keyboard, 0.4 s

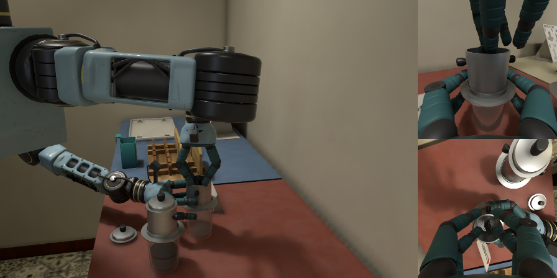R -25 336 715, -1 99 -17, -100 0 7, 18, tips 18 -17 131, 19 17 131, -19 18 131, -19 -17 131. L -30 408 735, 96 4 -28, -28 0 -96, 55, tips 19 36 131, 19 -36 131, -19 -39 131, -19 41 131. Base. Camera 498, 0 32 95, 100 0 0

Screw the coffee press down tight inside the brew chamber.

R> d12 r7 w7 q50 L> x15
